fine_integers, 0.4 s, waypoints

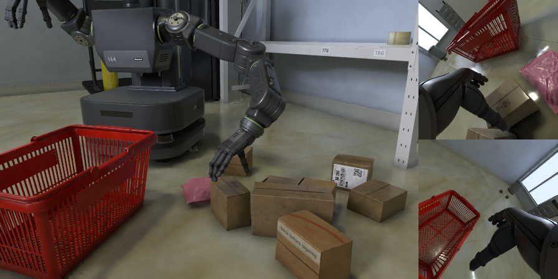R 543 9 516, 0 0 -100, 100 0 0, 81, tips 13 -10 103, 18 89 104, 3 90 105, -11 90 102, -24 88 86. L 479 511 137, 1 -1 -100, -66 75 -2, 81, tips 13 10 103, 18 -89 104, 3 -90 105, -11 -90 102, -24 -88 86. Camera 1260 734 483, -90 -32 -30, -33 94 -2
54343,932,51553,-22218,-22208,47,8060,1252,-1035,10329,1776,8898,10427,330,8962,10528,-1056,8989,10218,-2367,8784,8576,47897,51079,13712,-11074,29339,-237,8060,1265,1039,10329,1772,-8908,10424,334,-8958,10524,-1053,-9010,10211,-2358,-8792,8571

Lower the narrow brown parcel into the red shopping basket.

54342,933,51554,-22218,-22208,23,8060,1252,-1034,10329,1776,8898,10428,330,8961,10529,-1056,8989,10218,-2367,8783,8577,48126,50782,8191,-11077,29340,-239,8060,1265,1039,10329,1772,-8908,10424,334,-8958,10524,-1053,-9010,10211,-2358,-8792,8571
